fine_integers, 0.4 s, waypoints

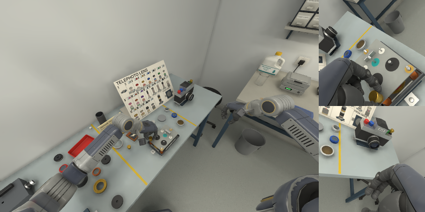R 483 -399 191, 0 0 -100, 99 17 0, 21, tips 14 29 124, 23 64 125, 7 65 125, -10 40 66, -21 39 60. L 492 -5 74, 0 0 -100, -49 87 0, 3, tips 5 -33 125, 26 -56 126, 7 -44 71, -10 -41 65, -22 -40 57. Base. Camera 113 -10 701, 70 -8 -71, -11 -99 0
48345,-39851,19141,20267,23988,69,2114,1449,2870,12433,2343,6440,12497,657,6528,12534,-978,3961,6590,-2098,3888,5992,49211,-471,7414,7997,-30374,-75,258,499,-3285,12534,2598,-5641,12588,672,-4445,7076,-951,-4078,6469,-2177,-3999,5726,0,0,0

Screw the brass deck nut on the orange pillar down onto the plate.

48376,-39852,19101,20267,23988,73,2114,1462,2879,12434,2342,6477,12558,657,6511,12527,-990,3999,6543,-2119,3967,5933,49348,-462,7452,7987,-30382,-72,837,523,-2860,12523,2494,-6318,12559,665,-4453,7010,-951,-4079,6391,-2164,-4000,5730,14,-71,-1
